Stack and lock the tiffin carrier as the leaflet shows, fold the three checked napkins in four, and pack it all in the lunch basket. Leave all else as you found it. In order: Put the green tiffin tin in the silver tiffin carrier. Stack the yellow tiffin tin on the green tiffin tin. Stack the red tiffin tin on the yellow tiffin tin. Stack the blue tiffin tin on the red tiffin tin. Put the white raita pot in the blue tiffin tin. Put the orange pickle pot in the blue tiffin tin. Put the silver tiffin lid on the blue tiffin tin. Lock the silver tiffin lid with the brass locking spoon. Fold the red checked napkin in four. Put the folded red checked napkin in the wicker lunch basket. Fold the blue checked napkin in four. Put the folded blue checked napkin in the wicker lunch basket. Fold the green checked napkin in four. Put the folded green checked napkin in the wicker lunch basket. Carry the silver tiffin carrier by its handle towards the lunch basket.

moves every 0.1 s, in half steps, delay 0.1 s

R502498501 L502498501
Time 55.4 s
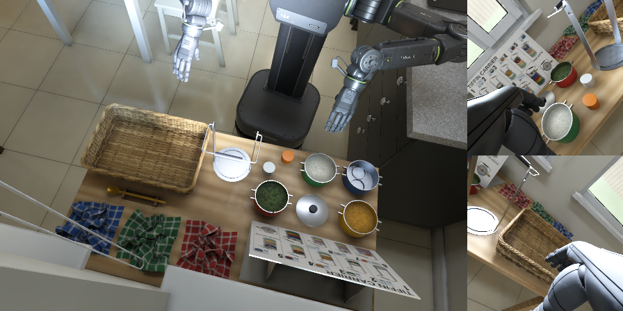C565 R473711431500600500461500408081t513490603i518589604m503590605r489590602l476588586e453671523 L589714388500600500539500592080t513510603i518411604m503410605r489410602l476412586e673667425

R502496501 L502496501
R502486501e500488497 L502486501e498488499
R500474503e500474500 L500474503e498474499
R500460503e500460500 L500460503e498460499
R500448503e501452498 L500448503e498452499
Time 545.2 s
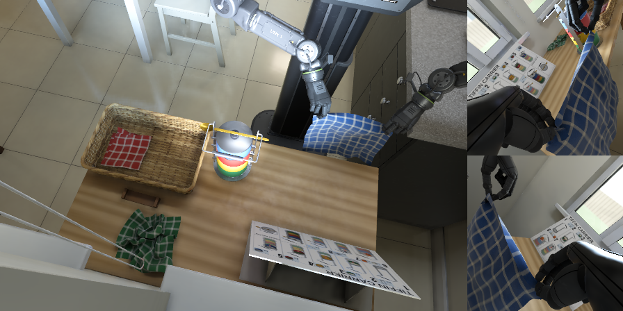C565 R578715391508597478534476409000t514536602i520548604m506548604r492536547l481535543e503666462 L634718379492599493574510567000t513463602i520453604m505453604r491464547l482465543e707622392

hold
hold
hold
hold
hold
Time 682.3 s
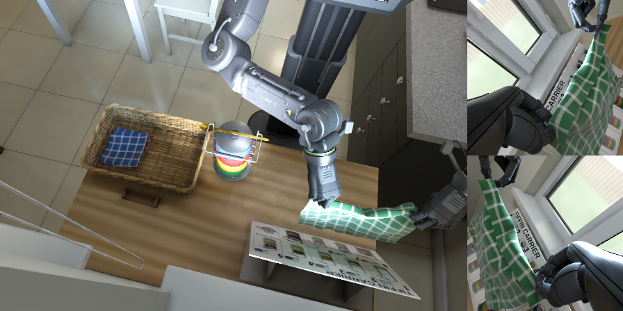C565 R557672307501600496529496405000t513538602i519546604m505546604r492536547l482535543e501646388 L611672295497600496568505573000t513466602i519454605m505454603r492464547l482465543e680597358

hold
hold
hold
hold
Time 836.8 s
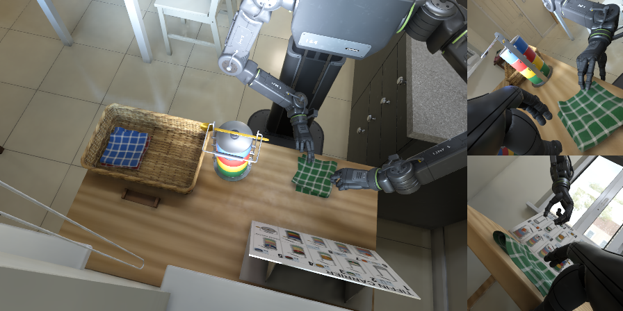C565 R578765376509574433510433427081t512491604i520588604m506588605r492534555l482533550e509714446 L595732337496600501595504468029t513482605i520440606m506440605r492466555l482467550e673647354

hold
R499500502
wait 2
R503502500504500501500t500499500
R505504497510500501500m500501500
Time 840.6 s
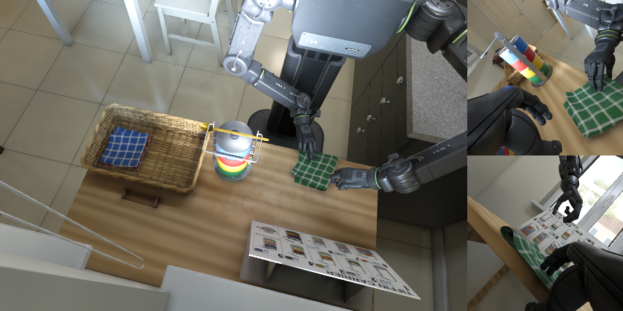C565 R583768378509576436510435424046t513511604i520570605m505569605r492534555l482533550e513715447 L595731337497600501595503468029t513482605i520440606m506440605r492466555l482467550e673647353

R504496508t500504500i500495500m500495500
R504494508497500500500t500504500i500495500m500495500
R502494507497500500500t500504500i500495500m500494500
R502494507t500504500i500495500m500494500
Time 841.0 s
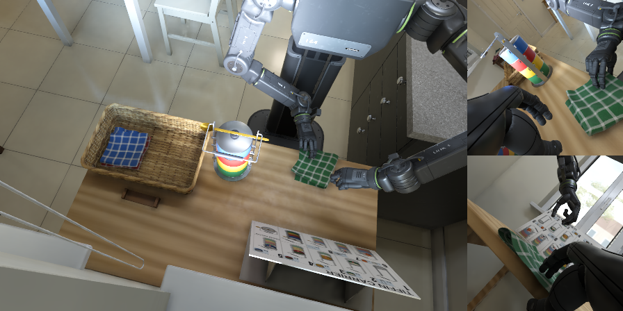C565 R583768380509575434510434426037t513515604i520564605m505564606r492534555l482533550e513715447 L595731337497600501595503468029t513482605i520440606m506440605r492466555l482467550e673647353

R502494507t500504500i500495500m500494500
R502496510t500504500i500495500
R502498513t500502500i500498500m500498499
R501500514t500507498i500496499m500495498r500500499l500500499
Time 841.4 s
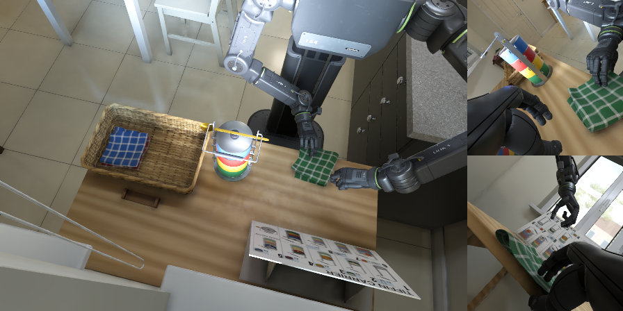C565 R584767381509574434510433426026t513520605i520558606m505558606r492534555l482533550e513715448 L595731337497600501595503468029t513482605i520440606m506440605r492466555l482467550e673647353

R501500514t501511497i500494498m500493497r500500497l500500498
R502500513t501511497i500494498m500493498
R502500510l501500498
Rt500502500r500500498l501500498
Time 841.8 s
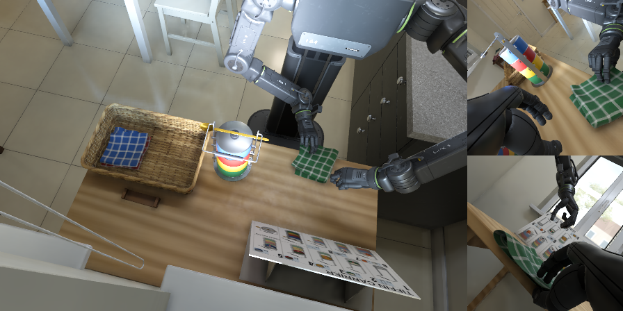C565 R584766383509574434509433426012t514530602i520554604m505555604r492534553l482533549e513715449 L595731337497600501595503468029t513482605i520440606m506440605r492466555l482467550e673647353

Rt500499501i499498500r500500498
Rt499497501m500497500r500500498l500500498
Rt499497501i500499500m500498500r500500498l500500498
Rt499496501m500498500r499501499l500501499
Ri500500501
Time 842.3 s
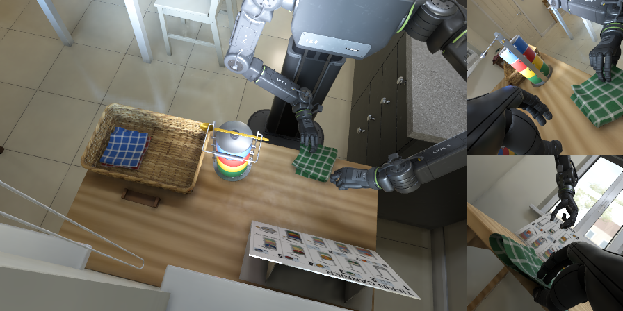C565 R584766383509574433509433426013t513528603i519553604m505554605r492534550l482533545e514715449 L595731337497600501595503468029t513482605i520440606m506440605r492466555l482467550e673647353

R499502502t500497501m500499500r500500501l500500501
Rr500500502l500500502
Rr500500503l500499502
Rm500498500
Rt500499500l500500501
Rt500503499i500498499m500497499r500500501
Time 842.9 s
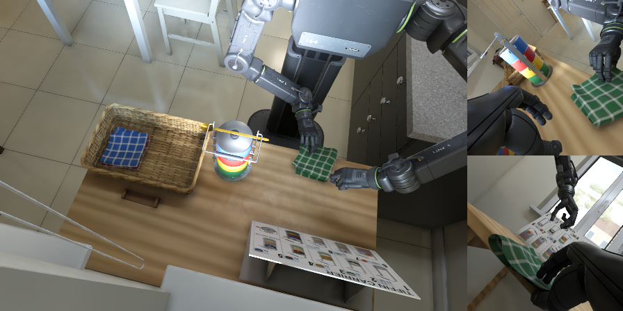C565 R584766383509574433509433426017t513525604i519554605m506554605r492534553l482533548e513715449 L595731337497600501595503468029t513482605i520440606m506440605r492466555l482467550e673647353

R500500500t501507498i500496499m500495499r500500499l501500500
R500498497t501510497i500495498m499493498r500500498l501500498
R500498497e498500490
R500498497r500500498
R500498497r500500498l500500498
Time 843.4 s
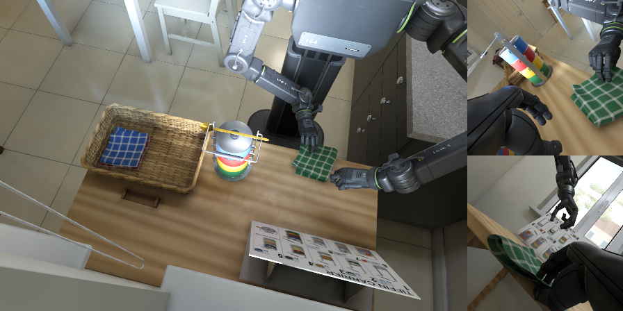C565 R585766383509574433510433426007t514532602i520551604m505552604r492534551l482533546e513715449 L595731337497600501595503468029t513482605i520440606m506440605r492466555l482467550e673647353

R500496497i499497500r500500498
R500496497t500503500r500500498l500500498
R500496497m500497499r500501498l500501498
R500496497t500503499i500497499m500497499
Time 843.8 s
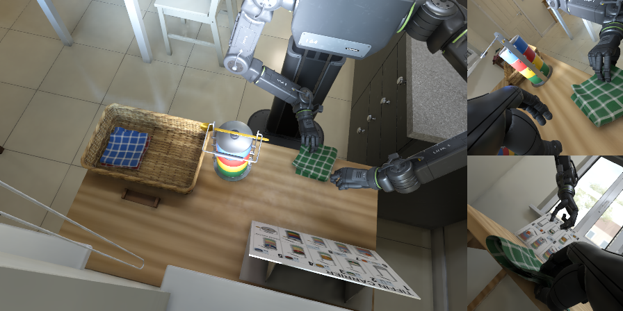C565 R585765382509574434510433426004t514533602i519550604m505549604r492534549l482533544e513715448 L595731337497600501595503468029t513482605i520440606m506440605r492466555l482467550e673647353

Rt500504499i500496499m500496499
R498498499r500501499l500501499
hold
Rt500504499i500496499m500497499
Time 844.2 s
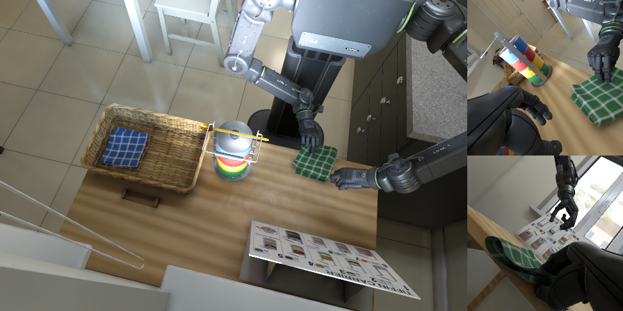C565 R585765381509574434510433426001t514534602i519549604m505547604r492536547l482535543e513715448 L595731337497600501595503468029t513482605i520440606m506440605r492466555l482467550e673647353

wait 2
Rt500505498i499496499m500497499
hold
R499498502
R499496502 L499496502
R499492502m500497499 L500494500
R497486503 L502492501
R497482503 L502492501
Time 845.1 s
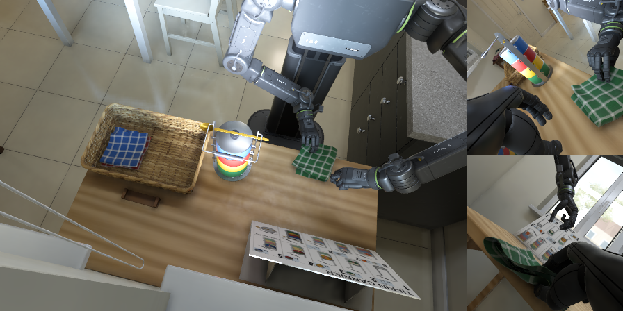C565 R585764381509574434510433426001t514534602i519548605m505547604r492536547l482535542e513715448 L595731337497600501595503468029t513482605i520440606m506440605r492466555l482467550e673647353

R497478503m500497499 L500492503
R497478503 L502490501
R497478503 L502488501
R499480504 L502486501
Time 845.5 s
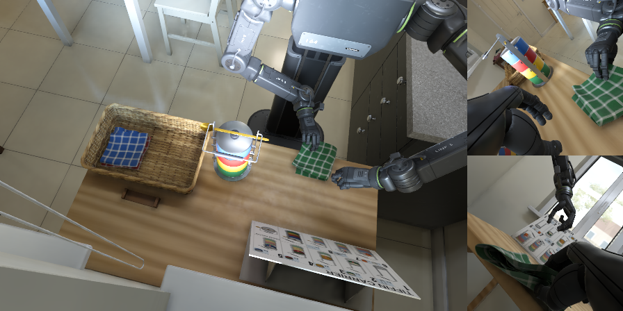C565 R584760382509575434510433426001t514534602i519548604m505546604r492536547l482535542e511715449 L596729337497600501595503468029t513482605i520440606m506440605r492466555l482467550e674646354

R499484504 L502486501
R497486503 L502488501
R497484503502498501500 L502488501
R496480505506494502500 L502486501
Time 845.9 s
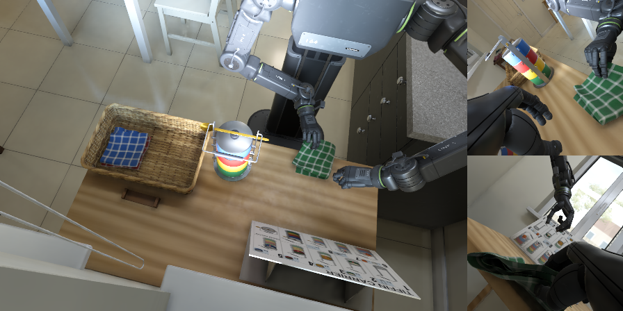C565 R584758382509574434510433426001t514534602i519548604m505546604r492536547l482535542e510714450 L596727337497600501595503468029t513482605i520440606m506440605r492466555l482467550e674645354

R495472506512490502500 L502486501
R495464509514486502500 L502486501
R495460509516484503500 L502488501
R495462509516486503500 L503488503
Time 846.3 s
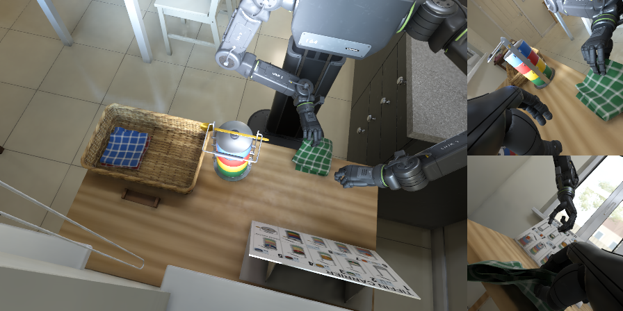C565 R584753383512579440515439422001t514534602i519548604m505546604r492536547l482535542e506713451 L597725337497600501595503468029t513482605i520440606m506440605r492466555l482467550e675644355

R495468506512488502500 L503488503
R496476505509490502500 L502486501
R498480506509490502500 L502486501
R498478506510490503500 L502486501
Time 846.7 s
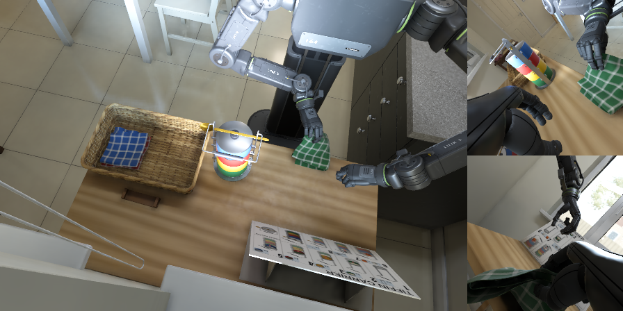C565 R583748384514584447522445419001t514534602i519548604m505546604r492536547l482535542e501711451 L597723336497600501595503468029t513482605i520440606m506440605r492466555l482467550e676643355

R498472506515486504500 L502488501
R498466506516484506500 L502488501
R498464509518482507500e472490468 L502490501
R498466509518482507500t500506498e474492465 L500492503
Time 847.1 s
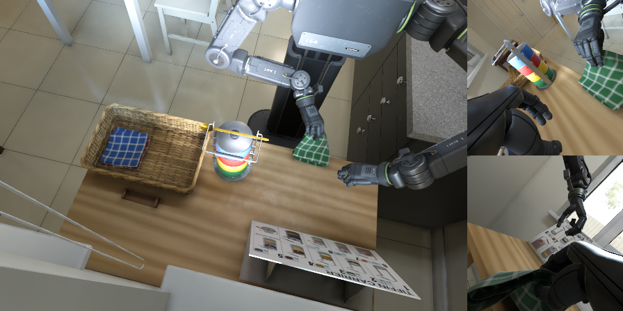C565 R583743385516588456531453417001t514534602i519548604m505546604r492536547l482535542e497710449 L598721336497600501595503468029t513482605i520440606m506440605r492466555l482467550e677642356

R498470509516484506500 L500492503
R499478507512488505500
Ri499496499m500497499
L500498503
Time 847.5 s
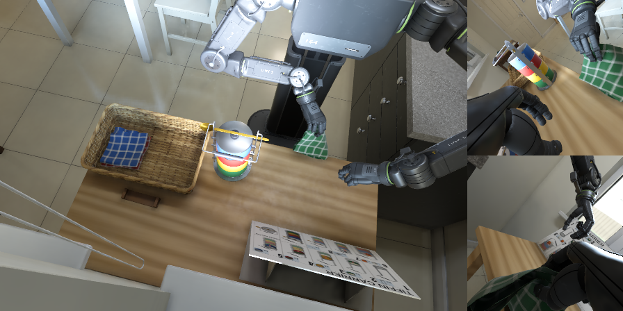C565 R583739387516592465539462416001t514534602i519548604m505546604r492536547l482535542e494709444 L598720336497600501595503468029t513482605i520440606m506440605r492466555l482467550e677641356

hold
Rt500507498
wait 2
Ri500495499m500496499
hold
Ri500495498m499496498
Rt500509497i499495498m499496498
Ri499495498
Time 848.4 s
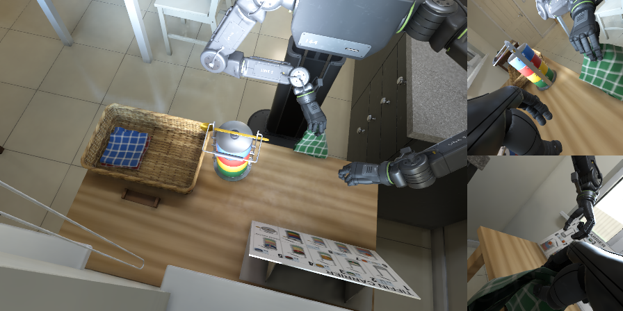C565 R583738387516593466540462416000t514533603i520547605m505545605r492536547l482535542e494709444 L598720336497600501595503468029t513482605i520440606m506440605r492466555l482467550e677641356

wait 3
R499496502 L499496502
R499490502e498490499 L499488502e500492500
R499478502e498476499 L499476502e500480500
R500464503e500460500 L500462503e500464500
R500450503e500450500 L500450503e500452500
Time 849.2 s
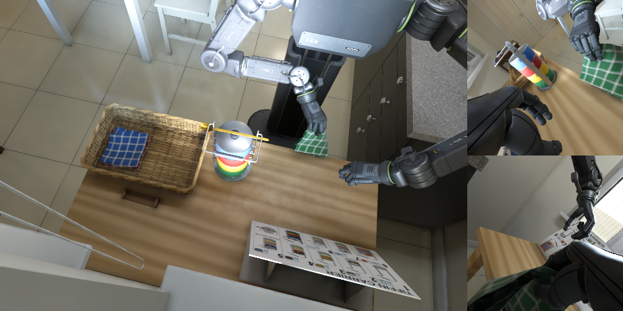C565 R583737387516593466540462416000t514533603i520547605m505545605r492536547l482535542e493707444 L598718336497600501595503468029t513482605i520440606m506440605r492466555l482467550e678640356

R500438503e500446500 L500438503e500442500
R499434502e498446499 L499434502e502440501
R499438502e498448499 L499438502e500444500
R499444502e498448499 L499444502e500448500
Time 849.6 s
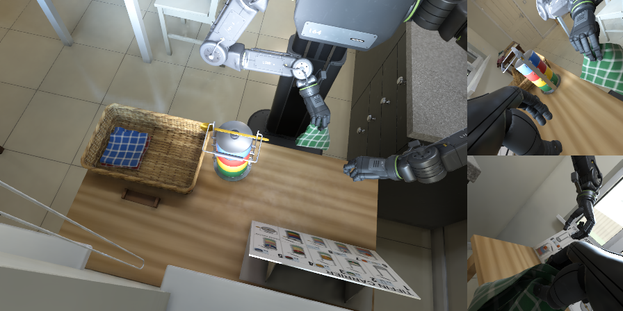C565 R583727387516593466540462416000t514533603i520547605m505545605r492536547l482535542e494698444 L598708336497600501595503468029t513482605i520440606m506440605r492466555l482467550e678630357

R499446502e498448499 L499446502e500448500
R499446502e498448499 L500446503e500448500
R500446503e500448500 L499446504e500448500
R500448503e500448500 L499448504e498448499
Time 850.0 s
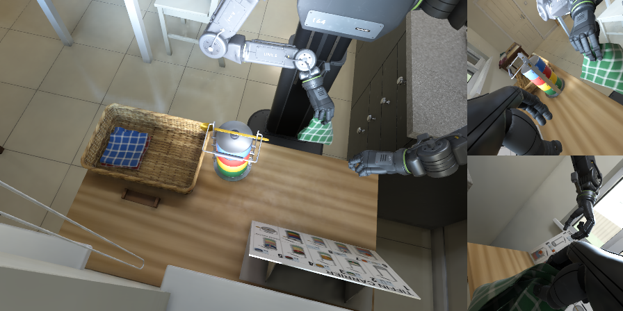C565 R583717387516593466540462416000t514533603i520547605m505545605r492536547l482535542e493689444 L598699336497600501595503468029t513482605i520440606m506440605r492466555l482467550e678621357

R500450503e500448500 L499448502e498450499
R499450502e498448499 L499448502e498450499
R499448502e498448499 L499448502e498450499
R499446502e498448499 L500448503e498448499
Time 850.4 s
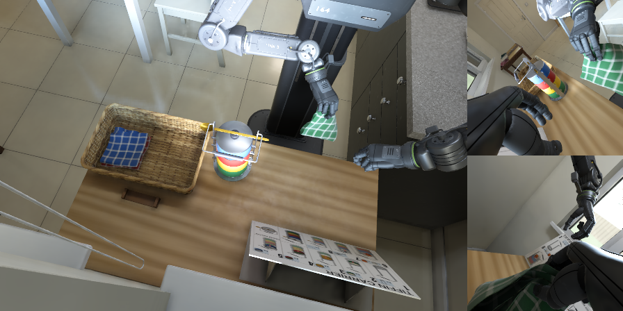C565 R583708387516593466540462416000t514533603i520547605m505545605r492536547l482535542e494680444 L598690336497600501595503468029t513482605i520440606m506440605r492466555l482467550e678612357

R500448503e500448500 L500448503e498448499
R500454503e500448500 L500452503e497452497
R500466503e500452500 L497464503e495460496
R499480502e500468500 L497480503
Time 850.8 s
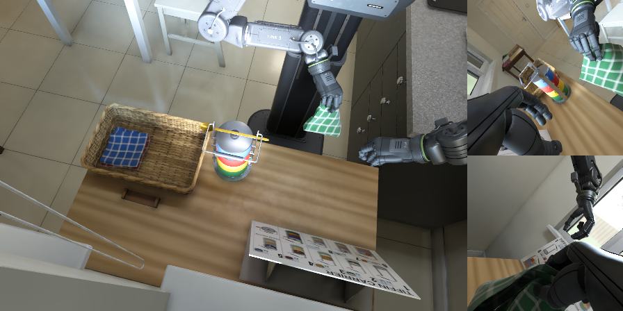C565 R583699387516593466540462416000t514533603i520547605m505545605r492536547l482535542e494669444 L598680336497600501595503468029t513482605i520440606m506440605r492466555l482467550e678601356

hold
R497496503
hold
hold
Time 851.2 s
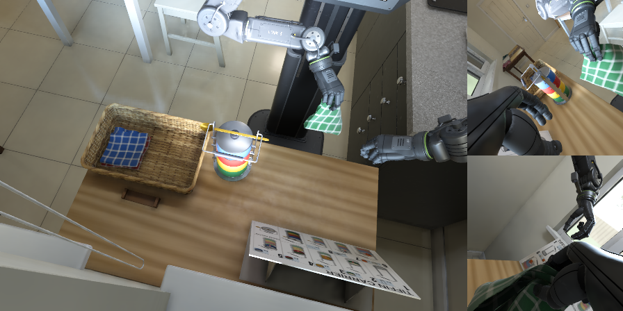C565 R583697387516593466540462416000t514533603i520547605m505545605r492536547l482535542e493667444 L598679336497600501595503468029t513482605i520440606m506440605r492466555l482467550e677600356

hold
hold
hold
hold
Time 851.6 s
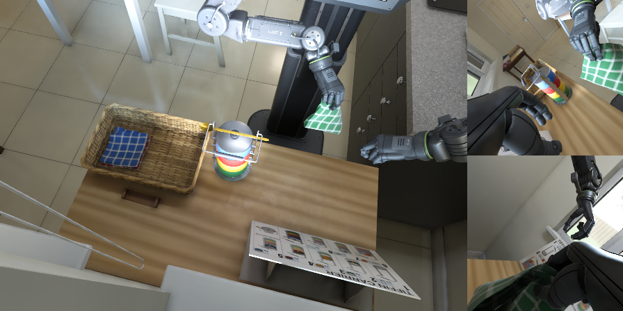C565 R583697387516593466540462416000t514533603i520547605m505545605r492536547l482535542e493667444 L598679336497600501595503468029t513482605i520440606m506440605r492466555l482467550e677600356

hold
hold
B500499500
B499495500
B498489500
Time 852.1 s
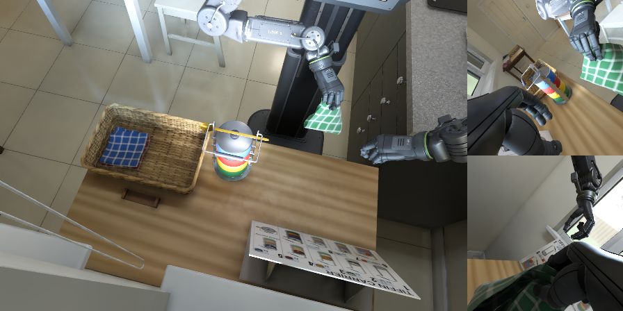C565 R582697387516593466540462416000t514533603i520547605m505545605r492536547l482535542e493667444 L598679336497600501595504468029t513482605i520440606m506440605r492466555l482467550e677600356

B497482500
L493496505 B496475500
B494468500
R495500503501500498500 B493462501
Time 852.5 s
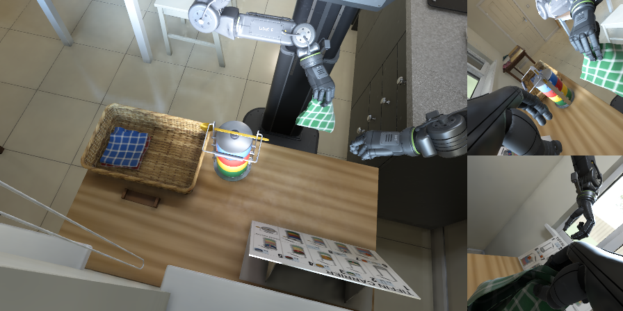C565 R574697390516593466540462416000t514533603i520547605m505545605r492536547l482535542e486667447 L590679340497600501595504468029t513482605i520440606m506440605r492466555l482467550e670600359

B492457501
B492451500
B491446500
B490442501
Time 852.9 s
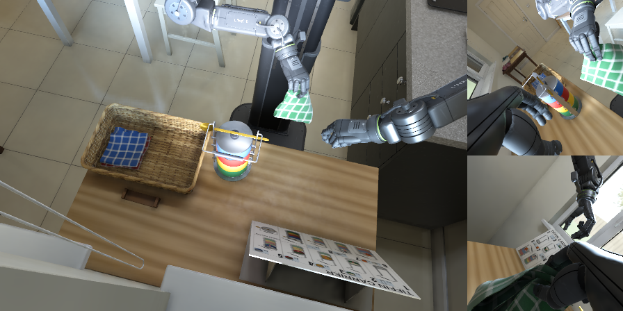C565 R553697399516593466540463416000t514533603i520547605m505545605r492536547l482535542e463667456 L569679349496600501595504468029t513482605i520440606m506440605r492466555l482467550e647600369

B489439501
B489435500
R500498503 B488433500
B488431501
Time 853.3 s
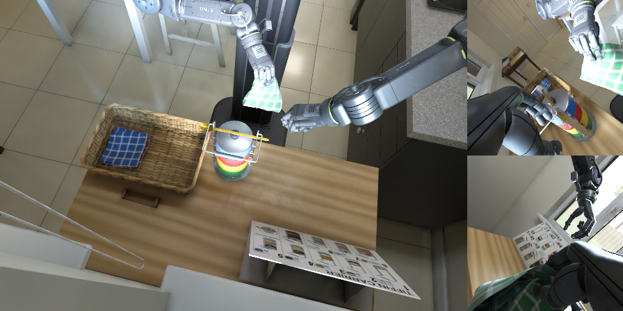C565 R530697409516593466540463416000t514533603i520547605m505545605r492536547l482535542e444667464 L546679358497600501595504468029t513482605i520440606m506440605r492466555l482467550e628600377

B488430501
B488430501
B488431500
B488432500
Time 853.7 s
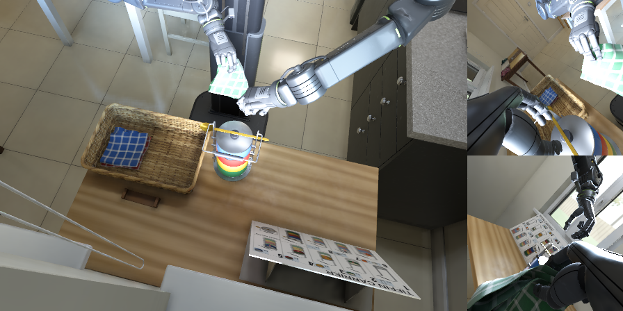C565 R501697421516593466540463416000t514533603i520547605m505545605r492536547l482535542e416667476 L517679370497600501595503469029t513482605i520440606m506440605r492466555l482467550e600600389

B488434501
B489437501
B490440500
B490443500
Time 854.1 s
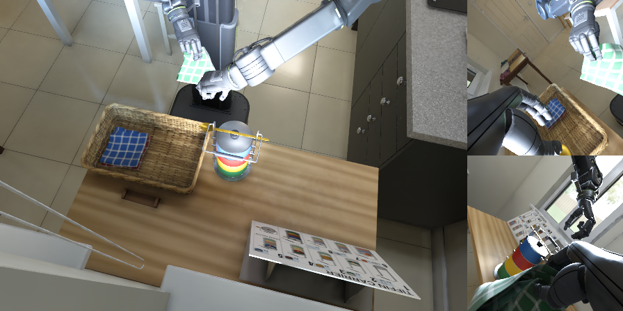C565 R475697432517593466540462417000t514533603i520547605m505545605r492536547l482535542e388667487 L490679382497600501595503469029t513482605i520440606m506440605r492466555l482467550e573600401

B491448501
B492453501
B493459500
B494465500
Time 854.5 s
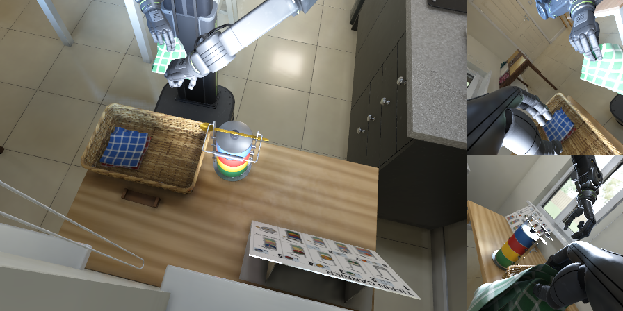C565 R454697440517593466540462417000t514533603i520547605m505545605r492536547l482535542e367667496 L470679390497600501595503469029t513482605i520440606m506440605r492466555l482467550e552600410

B495471500
B496477500
B497485500
B498492500
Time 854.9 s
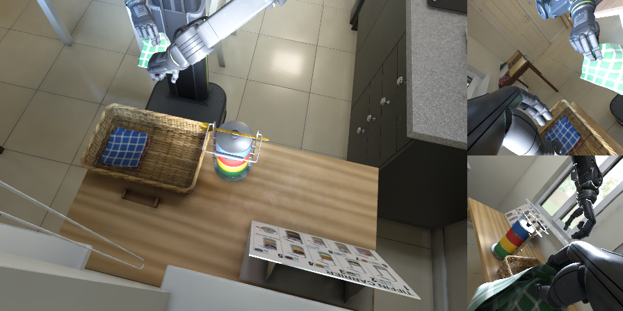C565 R443697445517593466540462417000t514533603i520547605m505545605r492536547l482535542e354667501 L458679395497600501595503469029t513482605i520440606m506440605r492466555l482467550e539600415

hold
hold
hold
hold
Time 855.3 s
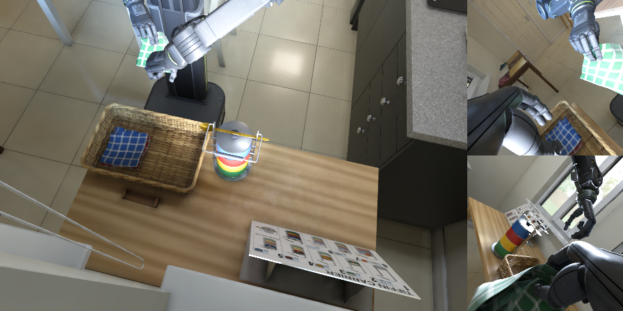C565 R442697445517593466540463417000t514533603i520547605m505545605r492536547l482535542e352667502 L458679395497600501595503469029t513482605i520440606m506440605r492466555l482467550e537600416

hold
hold
hold
hold
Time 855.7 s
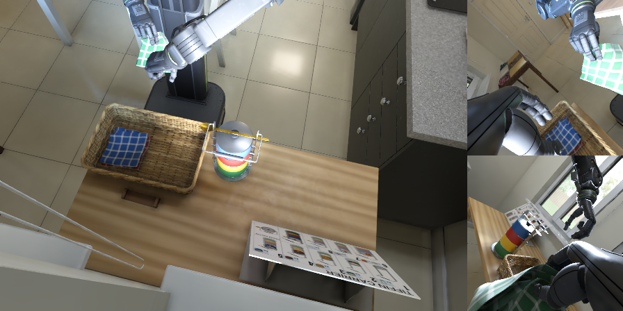C565 R442697445517593466540463417000t514533603i520547605m505545605r492536547l482535542e352667502 L458679395497600501595503469029t513482605i520440606m506440605r492466555l482467550e537600416

hold
hold
hold
hold
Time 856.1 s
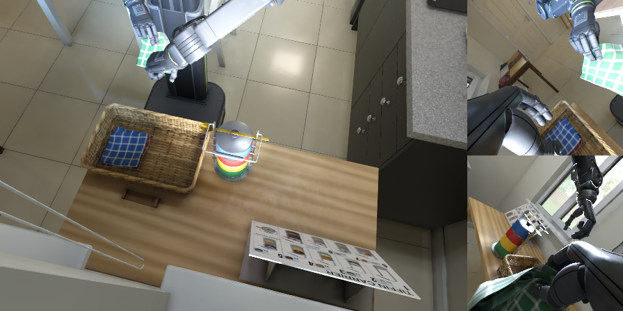C565 R442697445516593466540463417000t514533603i520547605m505545605r492536547l482535542e352667502 L458679395497600501595504469029t513482605i520440606m506440605r492466555l482467550e537600416

R493498489 L497498500
R485498474 L498498496
R475498452 L498498493
R468498436 L498498493
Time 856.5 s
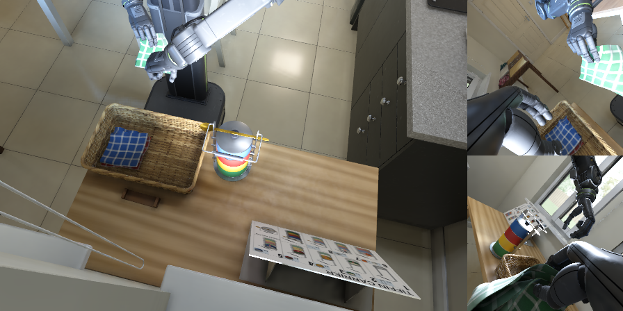C565 R441697442517593466540463417000t514533603i520547605m505545605r492536547l482535542e352667500 L458679395497600501595503469029t513482605i520440606m506440605r492466555l482467550e537600416

R463498427 L498498493
R461498425e474480450 L498498493
R463496427e476478448 L498498493
R461496425e477478449 L498498493
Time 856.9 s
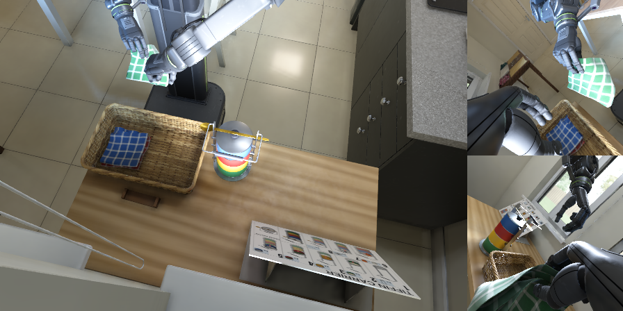C565 R435697430517593467541463417000t514533603i520547605m505545605r492536547l482535542e348664493 L458678393497600501595504469029t513482605i520440606m506440605r492466555l482467550e536600415

R462496424e481478455 L498498490
R462496424500502500500e483478455 L498498487
R461496422e485476456 L496498486
R460496424e485476456 L496498486
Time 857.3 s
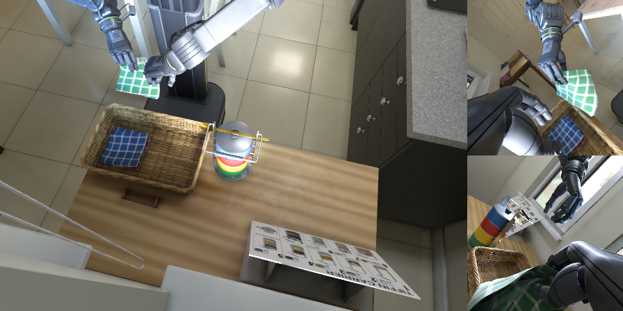C565 R428697416516593467540463416000t514533603i520547605m505545605r492536547l482535542e344660485 L457678390497600501595503469029t513482605i520440606m506440605r492466555l482467550e536600415

R461496425e486476457 L496498486
R463496427e488476458 L497498485
R469498437e491480464 L497498485
R474498450e496484471 L497498485
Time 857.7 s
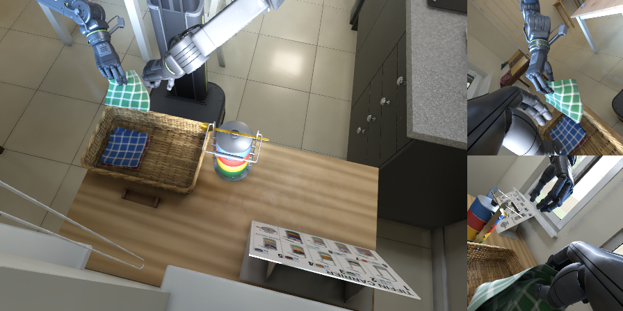C565 R422696402516593467540463416000t514533603i520547605m505545605r492536547l482535542e342656478 L457678387497600501595504469029t513482605i520440606m506440605r492466555l482467550e534601414

R483500462e499488476 L497498485
R488502464e504492477 L497498485
R491506458e508494472 L497498485
R490510447e513494466 L497496485
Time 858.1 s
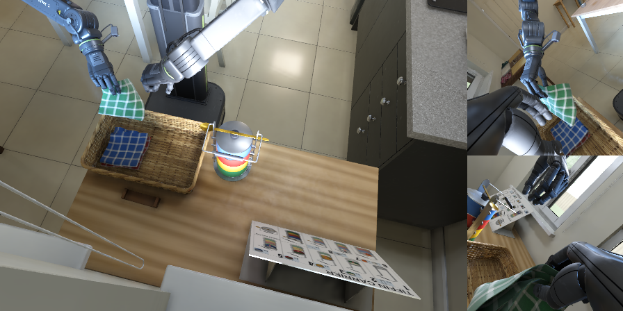C565 R419697395516593467540463416000t514533603i520547605m505545605r492536547l482535542e341654473 L456678384497600501595503469029t513482605i520440606m506440605r492466555l482467550e533601413

R488512440e515492460 L497498485
R488512437e516490459 L497498485
R488512437e519488459 L497498485
R488512437e521488457 L496498486500502500500
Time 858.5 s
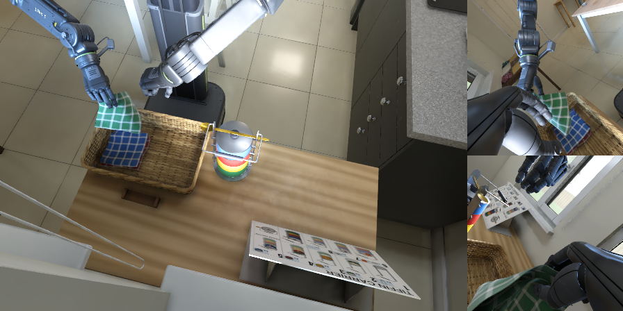C565 R417699384516593467540463416000t514533603i520547605m505545605r492536547l482535542e344653467 L456678381497600501595503469029t513482605i520440606m506440605r492466555l482467550e531602412

R488510437e523486457 L496498486
R488510437e523486457 L497498485
R490508447e522488461 L497496485
R491508461e519490471 L497496485
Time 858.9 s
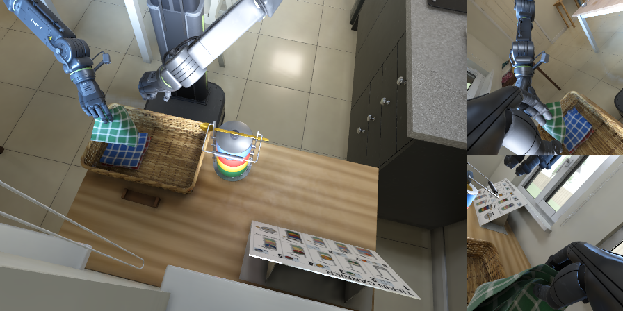C565 R415702372516593467540463416000t514533603i520547605m505545605r492536547l482535542e347650460 L456678378497600501595504468029t513482605i520440606m506440605r492466555l482467550e529603411

R495508478e515496482 L497496485
R498512490e512502492 L496498486
R500520497e514508496 L496498489
R500526500e517512499 L496498492
